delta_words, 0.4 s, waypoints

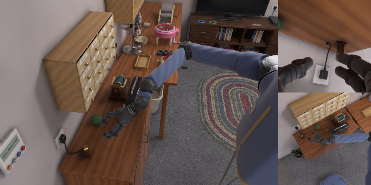R -192 951 837, -79 58 -19, 32 12 -94, 46, tips 0 -35 177, 15 33 178, -15 33 178. Camera 1074, 0 63 77, 100 0 0

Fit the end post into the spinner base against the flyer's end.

R left 38 down 42 near 64 tipnear 10 ccw 2 tipleft 6 open 1t500500500i500500500m500500500
